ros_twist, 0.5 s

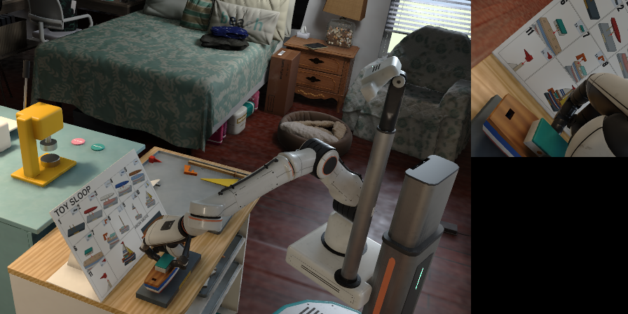R 265 667 80, 11 -26 -96, 91 41 0, 16, tips 24 41 153, 24 92 157, 9 64 89, -14 61 79, -31 60 72. Base. Camera -617 1375 1070, 59 -65 -48, -70 -71 9

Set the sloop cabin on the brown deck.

twist: {linear: {x: 0.002, y: 0.000, z: -0.001}, angular: {x: 0.00, y: 0.00, z: 0.00}}
gripper: {position: 0.026}
thumb: {thumb_x: -0.004, thumb_y: -0.025, thumb_z: 0.004}
index: {index_x: -0.003, index_y: 0.028, index_z: 0.003}
middle: {middle_x: 0.000, middle_y: -0.002, middle_z: 0.006}
ring: {ring_x: 0.000, ring_y: -0.003, ring_z: 0.005}
little: {little_x: -0.001, little_y: -0.002, little_z: 0.004}
cmd_vel: {linear: {x: 0.000, y: 0.000}, angular: {z: 0.000}}
